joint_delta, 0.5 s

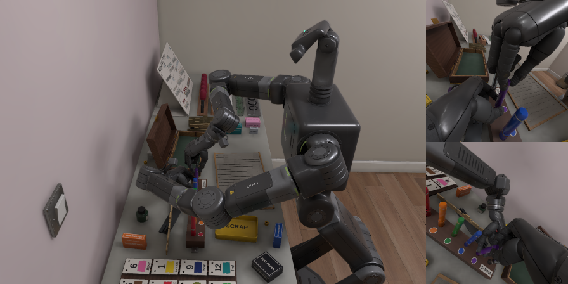R joints 81 34 -90 131 42 -91 90, 382 -59 149, 0 1 -100, 99 11 0, 1, tips 14 35 125, 18 57 126, 7 45 74, -9 39 66, -21 39 59. L joints 65 7 -78 52 123 -84 -37, 385 -59 71, -74 -1 -67, -1 100 -1, 2, tips 15 -35 124, 16 -60 125, 7 -45 62, -10 -43 56, -22 -42 51. Torso joints 312. Base. Camera 310 999 980, 1 -83 -56, -100 -2 2

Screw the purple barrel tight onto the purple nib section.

R499499499500499500501508t500494500i498505500m500500499r500500500l500500499 L500500500500500500500498t501489496i502511497m500500500r500500500l500500500
